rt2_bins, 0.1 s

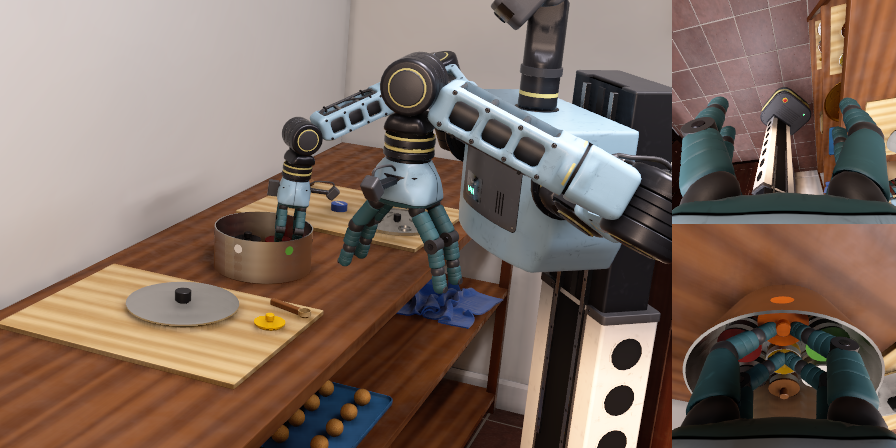R 303 -512 840, 8 -2 -100, 24 97 0, 9, tips 19 -13 130, 19 12 130, -19 6 127, -19 -4 127. L 401 348 1107, -1 0 -100, 63 -78 0, 112, tips 19 66 131, 19 -66 131, -19 -66 131, -19 66 131. Base. Camera 854 1457 1536, -30 -90 -30, -95 30 6

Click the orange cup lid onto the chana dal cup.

0 128 128 125 128 132 128 255 128 128 128 128 128 128 128 128 128 128 128 128 128 128 128 128 128 128 0 128 128 128 128 128 128 128 128 128 128 128 128 128 128 128
